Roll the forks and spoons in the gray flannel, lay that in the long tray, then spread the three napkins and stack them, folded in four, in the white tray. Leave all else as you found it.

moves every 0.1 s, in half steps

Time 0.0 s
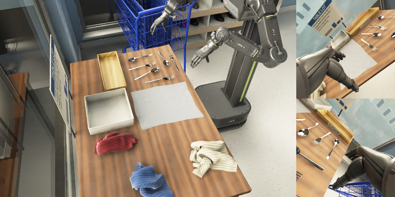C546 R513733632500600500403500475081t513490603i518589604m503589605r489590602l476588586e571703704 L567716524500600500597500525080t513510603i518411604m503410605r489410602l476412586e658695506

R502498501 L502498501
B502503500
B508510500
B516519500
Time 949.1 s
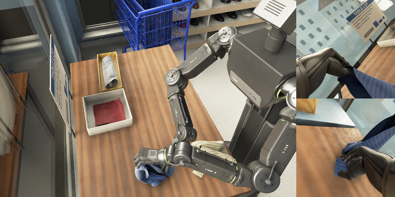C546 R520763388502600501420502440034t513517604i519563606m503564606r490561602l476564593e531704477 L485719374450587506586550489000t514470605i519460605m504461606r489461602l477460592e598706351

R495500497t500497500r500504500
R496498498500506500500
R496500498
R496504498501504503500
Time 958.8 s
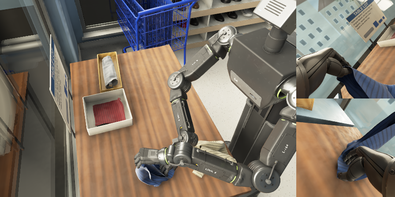C546 R519768386498600499418498443033t513515604i517562605m503560605r489558602l477562592e534706474 L485719374450587506586550489000t514470605i519460605m504460606r489461602l477460592e598706351

Rt500505500i500495500m500496500r500495500l500495500
Ri500494500m500496500r500495500l500495500
Rt500505500i500494500m500496500r500495500l500495500
R501506503500500500500t500505500i500493500m500496501r500495500l500494500
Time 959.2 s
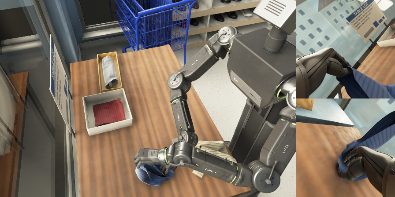C546 R519768386498600499418497443025t512519605i517559606m503555605r489552602l476555592e534706474 L485719374450587506586550489000t514470605i519460605m504460606r489461602l477460592e598706351

Rt500505500i500493499m500496500r500495500l500494500
Rt500505500i500498499m500495500r500495500l500494500
Rt500505500m500494500r500495500l501494500
Rt500505500r500495500l501494500
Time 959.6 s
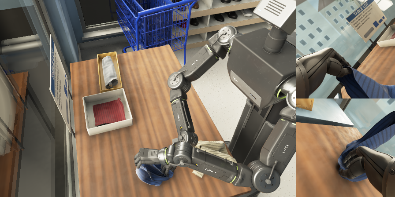C546 R519768386498600498418497443016t512524605i517557605m503550605r489546602l476548592e534706474 L485719374450586506586550489000t514470605i519460605m504460606r489461602l477460592e598706351

Rt500506500m500495500r500495500l500494500
Rt500506500i500501500m500494500r500495500l500494500
Rt500506500m500494500r500495500
Rt500506499m500494499
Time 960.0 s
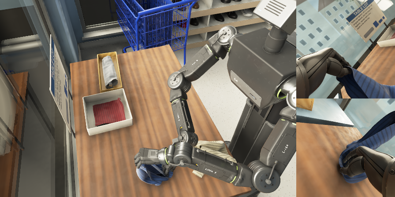C546 R519768386498600498418497443008t512530605i517557605m503544606r489540602l477541592e534706474 L485719374450587506586550489000t514470605i519460605m504460606r489461602l477460592e598706351

Rt500507499m500493499
Rm500499499
Rt500506500
Rt500506500
